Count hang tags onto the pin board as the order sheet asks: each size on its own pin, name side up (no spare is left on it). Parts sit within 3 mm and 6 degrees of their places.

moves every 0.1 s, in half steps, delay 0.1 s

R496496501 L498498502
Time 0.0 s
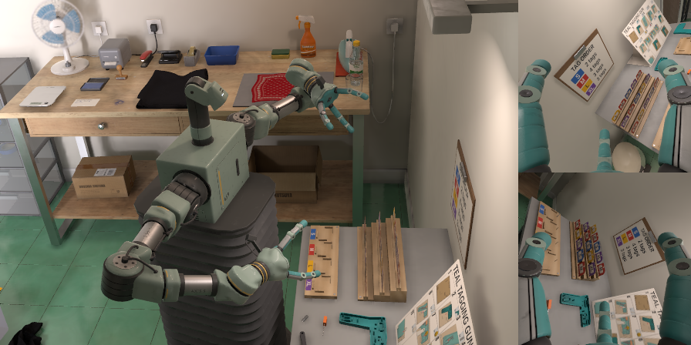C533 R503774572565520573574459446142t500418647i571541647m429541647e398741520 L550732676558536427423495436142t500582647i571459647m429459647e527754772

B500495500
B502482500
R495498497 B503467500
B504458500
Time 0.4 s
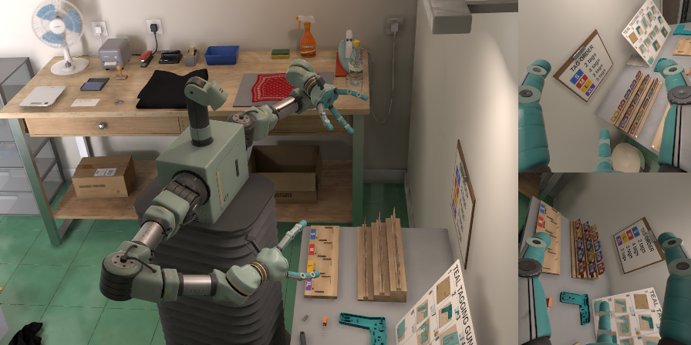C533 R502773570565521573574459446142t500418647i571541647m429541647e397741517 L549732674558535427423494436142t500582647i571459647m429459647e526754769

B503458500
B503467500
R498494513 B502483500
L505502526
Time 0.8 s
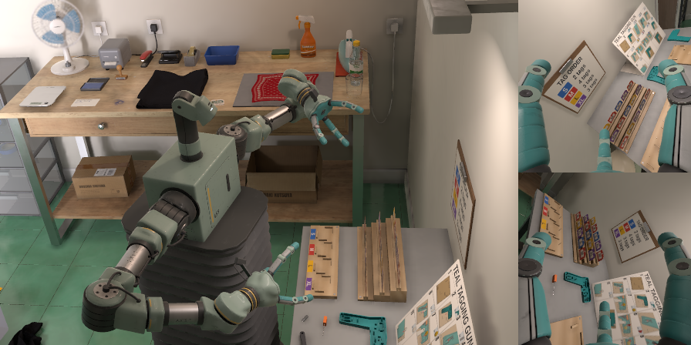C533 R496774550565519574574460446142t500418647i571541647m429541647e392741502 L542731653558536428423496436142t500582647i571459647m429459647e521754753

hold
hold
hold
hold
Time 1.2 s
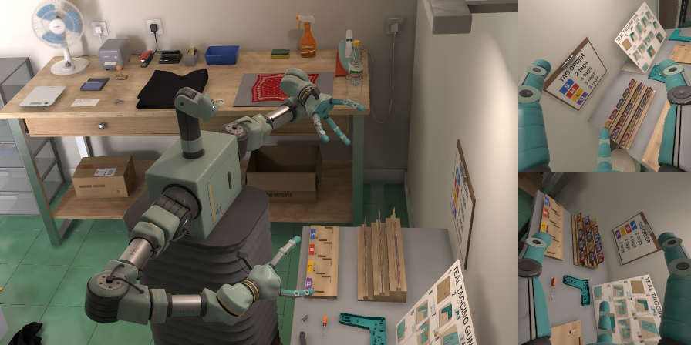C533 R497773555564521574574459447142t500418647i571541647m429541647e392740501 L544732659558536427423494436142t500582647i571459647m429459647e520755753

hold
hold
hold
hold
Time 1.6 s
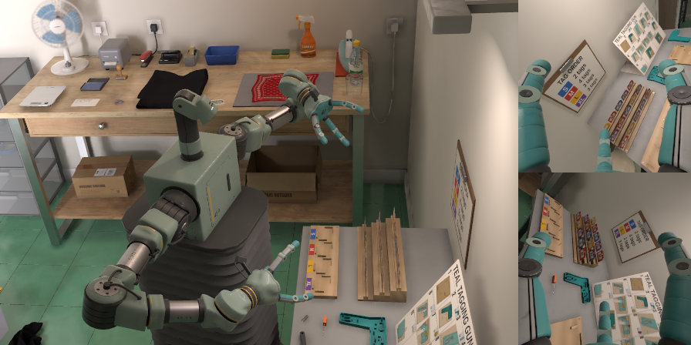C533 R497774552565520574574460446142t500418647i571541647m429541647e392741501 L543732656558536427423495436142t500582647i571459647m429459647e521754752

hold
hold
hold
hold
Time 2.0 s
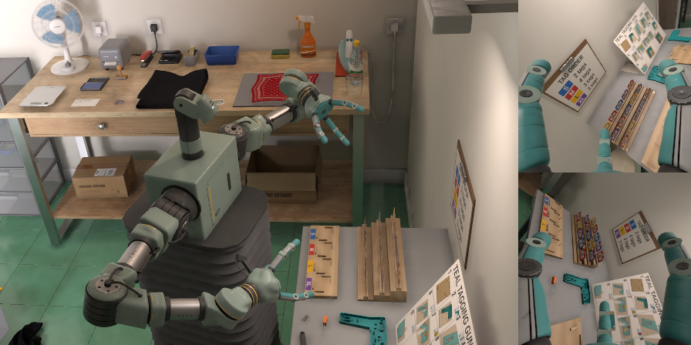C533 R497773553565520574574460446142t500418647i571541647m429541647e392741501 L544732656558536427423495436142t500582647i571459647m429459647e521754752

hold
hold
hold
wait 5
L488502490497506505500t500497500i498501500m502501500
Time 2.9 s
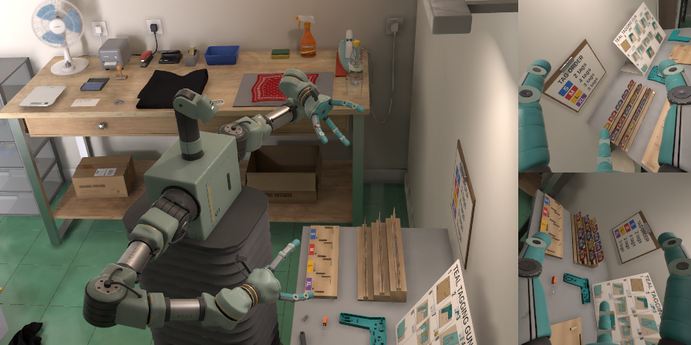C533 R497774553565520574574460446142t500418647i571541647m429541647e392741501 L544732656558536427423495436142t500582647i571459647m429459647e521754752

L480506479494512509500t500495500i496503500m504503500
L469508467491518516500t500495500i496502500m504502500
L464508462487520519500t500496500i496502500m504502500
L460508459486522523500t500497500i496502500m504502500
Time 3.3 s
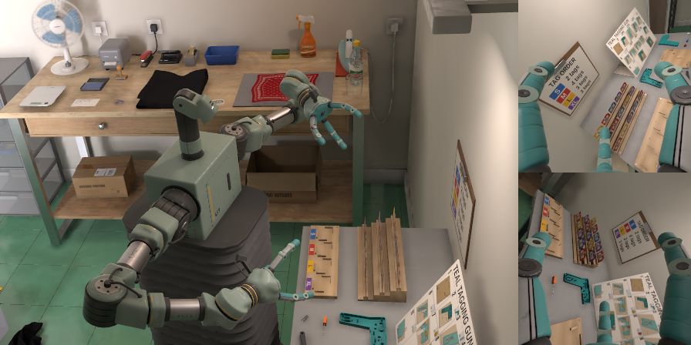C533 R497773553565520574574460446142t500418647i571541647m429541647e392741501 L541733653552536423420489441138t500577647i567462647m433462647e522756751

L455508458486524525500t500497500i496502500m504502500
L451506458485526527500t500497500i496502500m504502500
L449506459483526530500t500497500i496502500m503502500
L446502459480526532500t500497500i497502500m503502500
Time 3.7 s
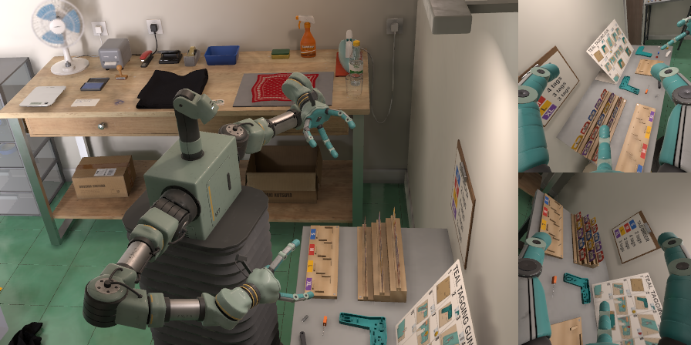C533 R497774553565520574574460446142t500418647i571541647m429541647e392741501 L534734646537536414416474453127t500572647i562464647m438464647e526760746

L442500460480526536500t500497500i497502500m503502500
L440496461479528541500t500497500i497502500m503502500
L438492463478528543500t500497500i496502500m504502500
L438486465476528547500t500497500i496502500m504502500
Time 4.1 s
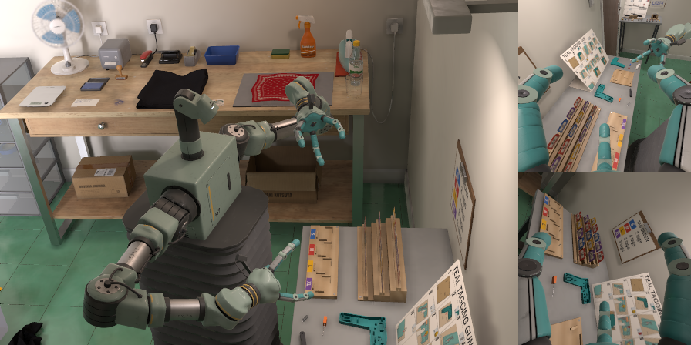C533 R497774553565520574574460446142t500418647i571541647m429541647e392741501 L525734639518532407417453469119t500568647i558467647m442466647e530766740

L441482470476526547500t500497500i496502500m504502500
L456484480482518536500t500497500i496502500m504502500e519544448
L474490491490510522500t500497500i496502500m504502500
Lt500497500i496502500m504502500
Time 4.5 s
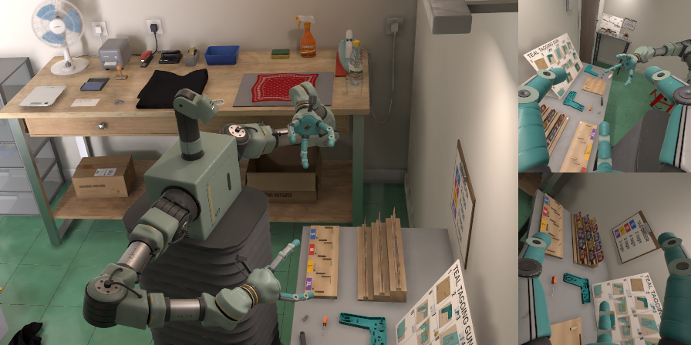C533 R497774553565520574574460446142t500418647i571541647m429541647e392741501 L516732634499522403428432485108t500564647i553469647m447469647e535774730

Lt500496500i496503500m504502500
Lt500496500i496503500m504502500
Lt500496500i496503500m504503500
Lt500496500i496502500m504503500
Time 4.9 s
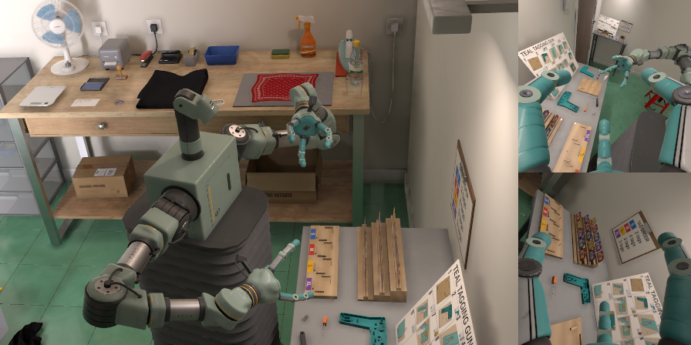C533 R497774553565520574574460446142t500418647i571541647m429541647e392741501 L515732634498522402429431486099t500560647i549472647m451471647e535775729

Lt500496500i496502500m504503500
L496496503t500496500i496502500m504502500
Lt500496500i496502500m504502500
Lt500496500i496503500m504502500
